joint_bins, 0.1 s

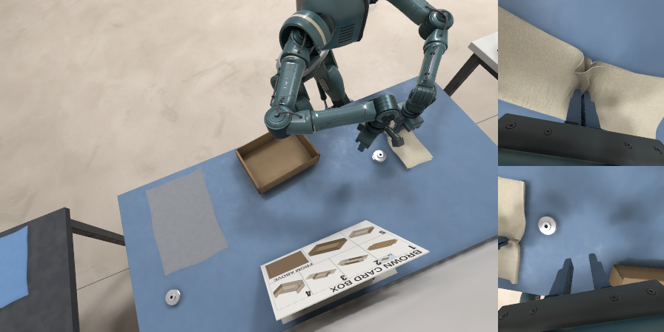R joints 73 67 -65 112 -93 100 44, 412 -318 931, 0 0 -100, 0 -100 0, 28. L joints 78 -4 -95 66 80 -81 -44, 464 -89 797, 0 -1 -100, 90 -43 0, 3. Torso joints 344. Base. Camera 484 -865 1776, -36 24 -90, 74 67 -11

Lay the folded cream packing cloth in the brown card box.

128 128 128 128 128 128 128 65 130 129 130 131 129 125 129 8 128 128 128 128
